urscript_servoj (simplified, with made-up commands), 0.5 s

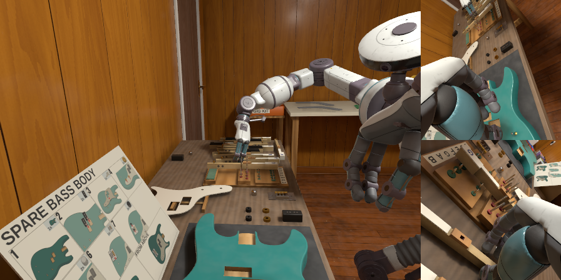R joints -16 115 40 108 136 -45 -87, 689 -310 28, 28 3 -96, -10 99 0, 20, tips 21 38 153, 34 78 155, 9 78 154. L joints -38 67 114 130 121 -89 -49, 382 499 264, 24 24 -94, -40 91 13, 20, tips 21 -38 153, 34 -78 154, 9 -78 155. Torso joints 268. Base. Camera 551 972 490, 19 -94 -28, -98 -19 -4
right: servoj([-0.2849, 1.9994, 0.6971, 1.8849, 2.3753, -0.7836, -1.5245])
right: rq_move(213)
right: set_thumb([0.021, 0.038, 0.153])
right: set_index([0.034, 0.078, 0.155])
right: set_middle([0.009, 0.078, 0.154])
left: servoj([-0.6664, 1.1751, 1.9843, 2.2691, 2.1109, -1.5590, -0.8511])
left: rq_move(213)
left: set_thumb([0.021, -0.038, 0.153])
left: set_index([0.034, -0.078, 0.154])
left: set_middle([0.009, -0.078, 0.155])
set_torso([0.268])
set_base([0.000, 0.000, 0.0000])

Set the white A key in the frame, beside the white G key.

right: servoj([-0.2928, 1.9999, 0.6981, 1.8840, 2.3744, -0.7785, -1.5283])
left: servoj([-0.6667, 1.1760, 1.9844, 2.2692, 2.1106, -1.5589, -0.8502])
left: rq_move(212)
left: set_index([0.034, -0.077, 0.154])
set_base([0.000, 0.000, -0.0001])
